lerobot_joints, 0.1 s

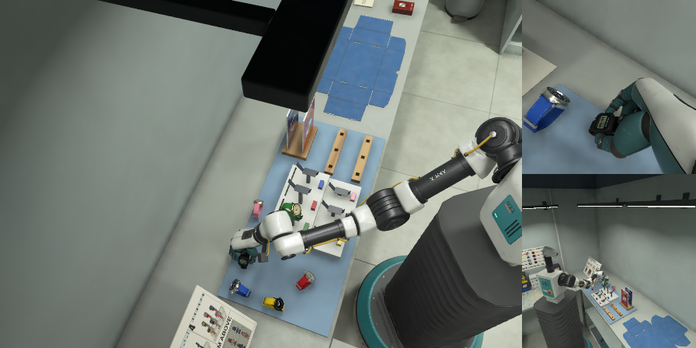R joints 47 -3 43 -12 -51 39, 702 -201 73, 12 23 -97, 88 -47 0, 18, tips 15 24 125, 15 70 126, 6 43 74, -10 40 66, -21 39 60. Torso joints 450. Base. Camera 667 263 1397, -6 -49 -87, -97 24 -7
{"j1.pos": 47.0, "j2.pos": -3.5, "j3.pos": 43.0, "j4.pos": -11.9, "j5.pos": -51.3, "j6.pos": 38.9, "grip.pos": 18, "thumb_x.pos": 15.0, "thumb_y.pos": 23.9, "thumb_z.pos": 124.7, "index_x.pos": 15.0, "index_y.pos": 69.9, "index_z.pos": 125.6, "middle_x.pos": 6.2, "middle_y.pos": 43.1, "middle_z.pos": 73.6, "ring_x.pos": -9.6, "ring_y.pos": 40.2, "ring_z.pos": 66.2, "little_x.pos": -21.0, "little_y.pos": 38.7, "little_z.pos": 59.9, "t1.pos": 450.3, "forward.pos": 0.0, "left.pos": 0.0, "turn_left.pos": 0.0}

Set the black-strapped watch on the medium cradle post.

{"j1.pos": 46.9, "j2.pos": -3.5, "j3.pos": 43.0, "j4.pos": -11.9, "j5.pos": -51.3, "j6.pos": 38.9, "grip.pos": 1, "thumb_x.pos": 16.0, "thumb_y.pos": 36.0, "thumb_z.pos": 121.1, "index_x.pos": 17.1, "index_y.pos": 56.5, "index_z.pos": 122.1, "middle_x.pos": 6.2, "middle_y.pos": 43.1, "middle_z.pos": 70.6, "ring_x.pos": -9.6, "ring_y.pos": 40.2, "ring_z.pos": 63.2, "little_x.pos": -20.5, "little_y.pos": 38.7, "little_z.pos": 57.3, "t1.pos": 450.3, "forward.pos": 0.0, "left.pos": 0.1, "turn_left.pos": 0.0}
